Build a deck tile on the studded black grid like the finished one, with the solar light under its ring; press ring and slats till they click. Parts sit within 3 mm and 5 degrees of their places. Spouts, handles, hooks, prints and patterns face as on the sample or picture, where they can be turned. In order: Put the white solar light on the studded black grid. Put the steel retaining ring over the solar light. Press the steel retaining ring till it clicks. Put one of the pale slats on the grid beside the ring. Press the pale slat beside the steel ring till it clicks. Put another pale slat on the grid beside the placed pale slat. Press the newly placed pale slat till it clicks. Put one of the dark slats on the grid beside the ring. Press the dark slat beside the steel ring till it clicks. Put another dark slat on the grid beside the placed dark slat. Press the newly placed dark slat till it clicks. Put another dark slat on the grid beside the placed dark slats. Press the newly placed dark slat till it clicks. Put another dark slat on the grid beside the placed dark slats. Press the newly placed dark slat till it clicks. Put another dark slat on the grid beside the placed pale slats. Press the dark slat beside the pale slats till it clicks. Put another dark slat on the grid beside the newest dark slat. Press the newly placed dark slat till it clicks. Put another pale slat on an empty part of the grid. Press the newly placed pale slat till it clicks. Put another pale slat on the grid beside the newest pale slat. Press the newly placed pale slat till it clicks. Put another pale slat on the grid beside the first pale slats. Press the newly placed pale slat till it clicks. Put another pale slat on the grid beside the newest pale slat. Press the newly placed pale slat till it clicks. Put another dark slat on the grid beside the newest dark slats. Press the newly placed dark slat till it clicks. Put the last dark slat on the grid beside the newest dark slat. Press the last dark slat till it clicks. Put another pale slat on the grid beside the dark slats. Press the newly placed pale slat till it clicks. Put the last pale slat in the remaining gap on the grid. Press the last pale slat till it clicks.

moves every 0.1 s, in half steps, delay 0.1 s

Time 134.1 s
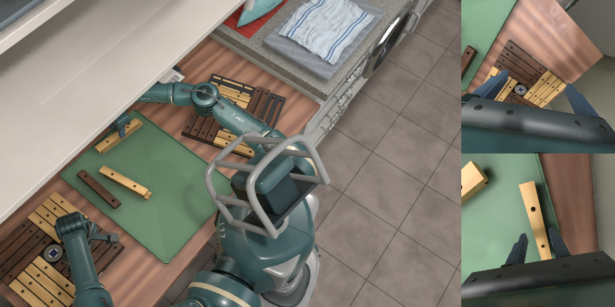C560 R430881488500600500429501571042e504818480 L428843363499600499480499402110e462771298

hold
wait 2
R499498501
R497498500
hold
hold
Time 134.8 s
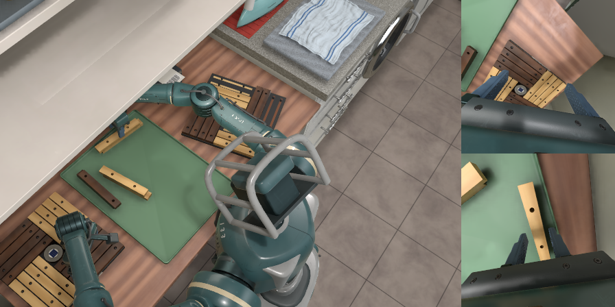C560 R429881488500600500429500571042e504818480 L428843363499600499481499402110e462771298

hold
R500510500
R501522501
R503528500
R501526501
R500516500
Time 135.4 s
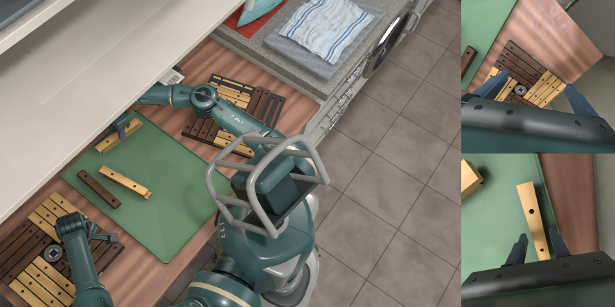C560 R429884488500600500429500571042e504820480 L428843363499600499481499402110e462771298

R500508500
hold
hold
hold
R500498500500498500460
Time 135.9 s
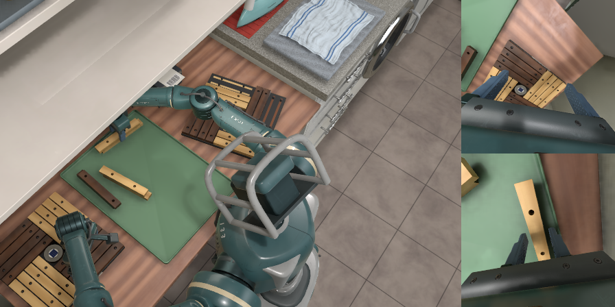C560 R430887488500600500429500571042e504821479 L428843363499600499481499402110e462771298

R500498500500498500460
R500500500500500500460
hold
hold
hold
R499500499500500500467
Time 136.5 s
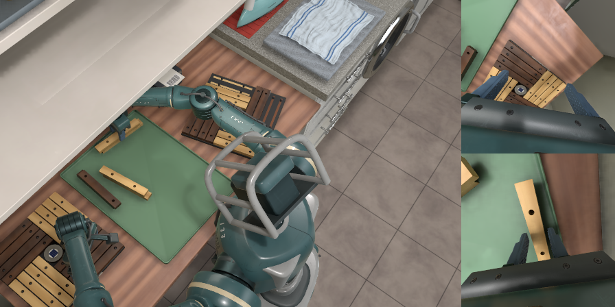C560 R430887488500600500429500570034e504821480 L428843363499600499481499402110e462771298

hold
R500500500
hold
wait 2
R500486500
R504470502500502500500
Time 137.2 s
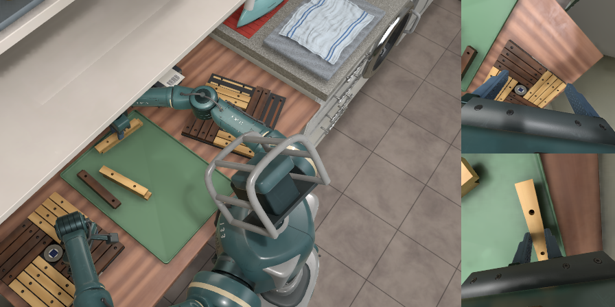C560 R429887488500600500429500570025e504821479 L428843363499600499481499402110e462771298

R524456513500508500500
R549456528500516500500
R572470545500524500500
R587488552499528499500
R596496558499532499500
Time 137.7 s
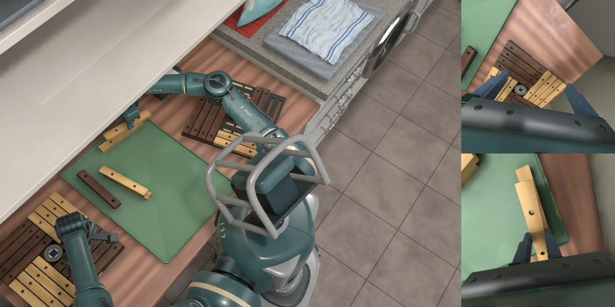C560 R441878495500600501439499579025e513815489 L428843363499600499480499402110e462771298

R599500558500534500500
R599500558500534500500e596492547
R597500560499532499500e591490535
R597500560499532499500
R599500558500532500500
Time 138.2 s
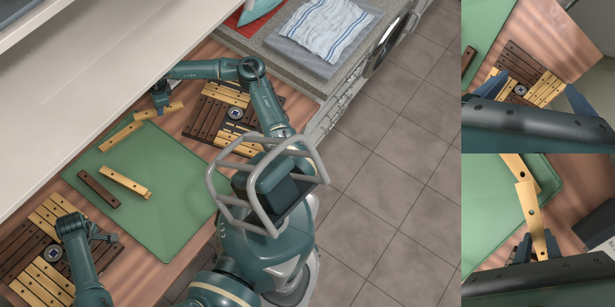C560 R466877511500600500465500594025e539813503 L429844363499600499481499402110e462771298

R599498558500532500500
R600500560499534499500
R596500558499532499500
R597500560500532500500
R597500560500532500500
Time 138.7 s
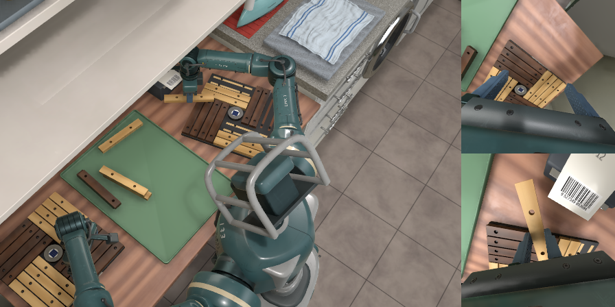C560 R492877526500600500494500600025e563815507 L428843363499600499481499402110e462771298

R597500557500534500500
R596500558500534500500
R596502558501532499500
R590508555500530497500
R579516546499526499500
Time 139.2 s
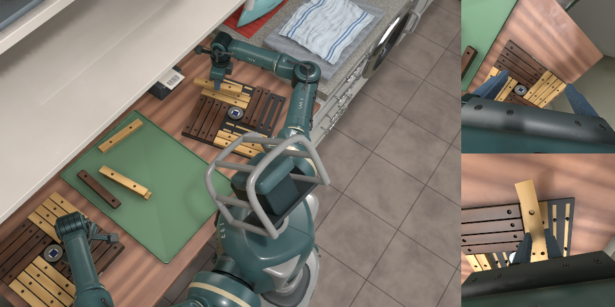C560 R518878542500600500524500597025e582818505 L429843363499600499481499402110e462771298

R549524528500516500500
R521526513
R504518504
hold
hold
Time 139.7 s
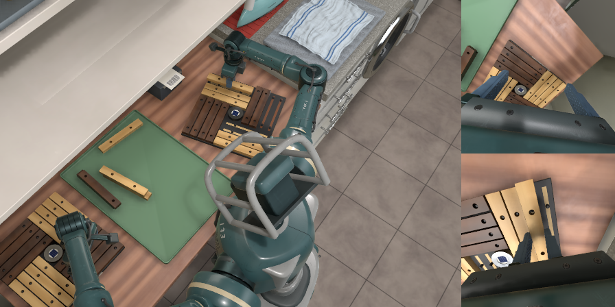C560 R527883547500600500534500594025e588819504 L428843363499600499481499402110e462771298

hold
R500504497500502500500
R502510496
R503514497
R501514499
R500514500
